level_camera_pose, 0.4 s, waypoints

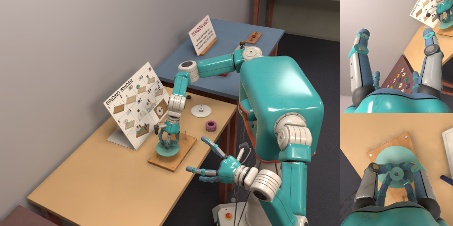R -91 1127 1179, -26 95 -19, 13 23 97, 23, tips 0 -17 123, 18 0 124, 0 19 123, -18 0 123. L 47 820 777, -78 9 62, 62 25 75, 126, tips 0 73 123, 73 0 123, 0 -73 123, -73 0 123. Base. Camera 1216, -4 62 78, 100 7 0
R477782545474595481513523597023t500500500i500500500m500500500r500500500 L512705444422509562562525575126t500500500i500500500m500500500r500500500 B500500500

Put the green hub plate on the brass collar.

R477789545474595481513523597008t500510495i482502491m499483492r517502492
